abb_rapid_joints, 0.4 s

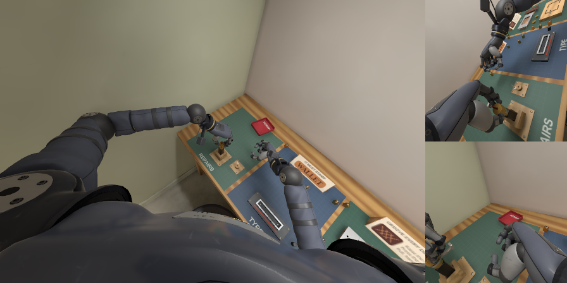R joints -13 16 -12 114 24 -41 47, 461 -114 120, 23 69 -68, 95 -31 0, 11, tips 17 28 107, 18 66 108, 6 43 74, -10 40 66, -22 39 60. L joints 54 38 -80 103 71 -48 -18, 450 39 144, -1 0 -100, -22 98 0, 17, tips 15 -30 124, 24 -62 126, 7 -62 125, -10 -42 56, -22 -42 51. Torso joints 859. Base. Head 12 60. Camera 116 13 734, 49 10 -86, 21 -98 0
T_ROB_R: MoveAbsJ [-13.5,15.6,-11.6,113.6,23.9,-40.7,46.6], vmax, fine, tool0;
T_ROB_R: g_MoveTo 11.4;
T_ROB_R: Set_thumb [17.0,28.1,106.9];
T_ROB_R: Set_index [17.5,65.6,107.9];
T_ROB_R: Set_middle [6.1,43.4,74.4];
T_ROB_R: Set_ring [-10.2,40.1,66.0];
T_ROB_R: Set_little [-21.7,38.7,59.9];
T_ROB_L: MoveAbsJ [53.8,37.9,-79.7,102.7,71.1,-48.5,-18.2], vmax, fine, tool0;
T_ROB_L: g_MoveTo 17.3;
T_ROB_L: Set_thumb [15.0,-30.0,124.2];
T_ROB_L: Set_index [23.7,-62.1,125.5];
T_ROB_L: Set_middle [6.5,-62.3,125.5];
T_ROB_L: Set_ring [-9.8,-42.0,56.4];
T_ROB_L: Set_little [-21.8,-41.6,51.3];
Set_torso [859.3];
Set_base [0.0,0.0,0.0];
Set_head [11.9,59.7];

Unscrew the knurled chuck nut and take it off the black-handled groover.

T_ROB_R: MoveAbsJ [-13.5,15.6,-11.5,113.5,24.0,-40.6,46.6], vmax, fine, tool0;
T_ROB_R: g_MoveTo 11.3;
T_ROB_R: Set_thumb [17.0,27.8,106.7];
T_ROB_R: Set_index [17.2,64.9,108.0];
T_ROB_R: Set_middle [6.0,43.5,74.5];
T_ROB_R: Set_ring [-10.1,40.2,65.3];
T_ROB_R: Set_little [-21.4,38.6,59.9];
T_ROB_L: MoveAbsJ [38.8,34.3,-68.9,114.4,26.0,-66.0,38.7], vmax, fine, tool0;
T_ROB_L: g_MoveTo 2.4;
T_ROB_L: Set_thumb [16.6,-45.5,119.2];
T_ROB_L: Set_index [22.2,-54.0,123.1];
T_ROB_L: Set_middle [6.2,-54.2,122.3];
T_ROB_L: Set_ring [-10.0,-41.4,56.7];
T_ROB_L: Set_little [-21.4,-41.7,51.9];
